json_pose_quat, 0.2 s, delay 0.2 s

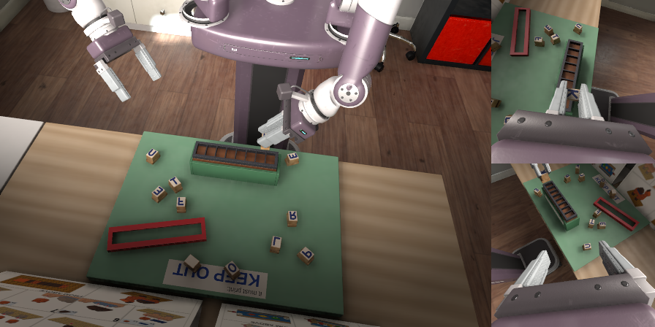R 305 -294 202, 36 58 -73, 91 -40 13, 94. L 372 9 157, 1 -66 -75, -100 -4 2, 25. Base. Camera 899 -2 765, -59 -3 -81, -13 99 5
{"right": {"position": [0.305, -0.294, 0.202], "rotation": [0.147, -0.766, -0.528, -0.335], "gripper": 0.094}, "left": {"position": [0.372, 0.009, 0.157], "rotation": [0.249, 0.677, -0.647, 0.248], "gripper": 0.025}, "base": [0.000, 0.000, 0.000]}

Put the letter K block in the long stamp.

{"right": {"rotation": [0.147, -0.766, -0.528, -0.336]}, "left": {"position": [0.379, -0.088, 0.162], "rotation": [0.250, 0.668, -0.656, 0.248], "gripper": 0.021}}
